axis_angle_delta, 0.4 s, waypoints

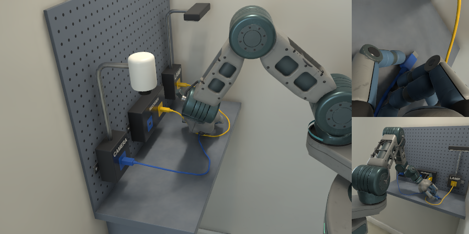R 581 -268 835, 21 -75 -63, -96 -27 0, 25, tips 0 -25 157, -14 0 131, 0 20 157, 23 0 97. Base. Camera 208 717 1464, 38 -78 -50, -91 -40 -7

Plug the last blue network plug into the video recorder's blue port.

position: 0.0 0.1 -0.1; rotation: 0.92 -0.05 0.39 0.2; gripper: 1.3; thumb: 0.0 0.8 0.2; index: -0.2 0.0 -0.2; middle: 0.0 -0.5 0.0; ring: 0.0 0.0 0.2
base: 0.0 0.0 0.0
